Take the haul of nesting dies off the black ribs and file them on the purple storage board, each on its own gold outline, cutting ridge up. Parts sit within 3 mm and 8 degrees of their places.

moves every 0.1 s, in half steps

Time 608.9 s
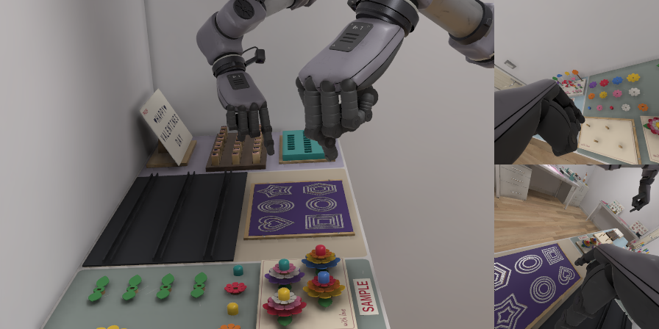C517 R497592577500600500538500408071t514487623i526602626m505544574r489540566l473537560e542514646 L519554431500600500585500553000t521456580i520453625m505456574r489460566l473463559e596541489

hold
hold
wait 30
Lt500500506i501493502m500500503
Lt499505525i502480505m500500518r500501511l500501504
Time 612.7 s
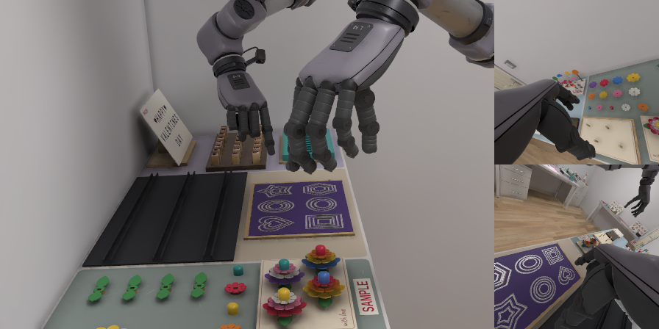C517 R497592577500600500539500408070t515488623i526602625m505544574r489540566l473537560e542514646 L519554431500600500585500553086t515505625i525403627m505404626r486412623l466423610e596541489

Lt500512498i501489497m500482500r498476501l492461498
Lr499490499l497486495
Ll499496498
hold
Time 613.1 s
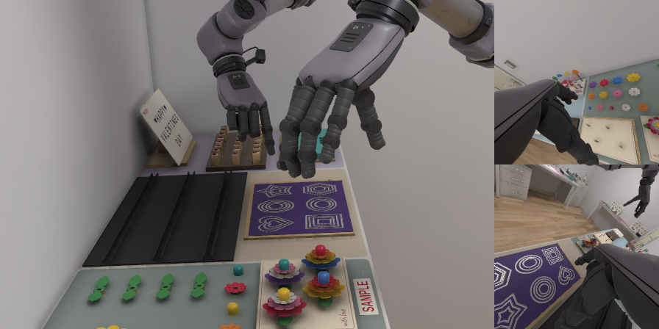C517 R497592577500600500539500408070t515488623i526602625m505544574r489540566l473537560e542514646 L519554431500600500585500553096t515512623i526395624m505394625r484394622l460398603e596541489

hold
hold
hold
hold
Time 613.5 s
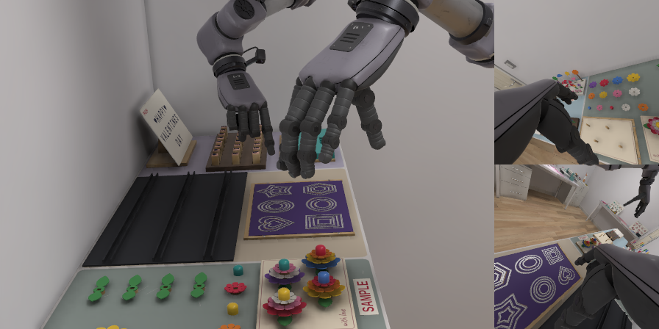C517 R497592577500600500539500408070t515488623i526602625m505544574r489540566l473537560e542514646 L519554431500600500585500553096t515512623i526395624m505394625r484394622l460398603e596541489

hold
hold
hold
hold
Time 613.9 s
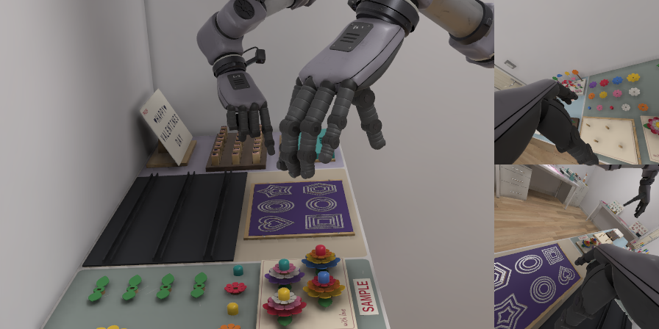C517 R497592577500600500539500408070t515488623i526602625m505544574r489540566l473537560e542514646 L519554431500600500585500553096t515512623i526395624m505394625r484394622l460398603e596541489

done
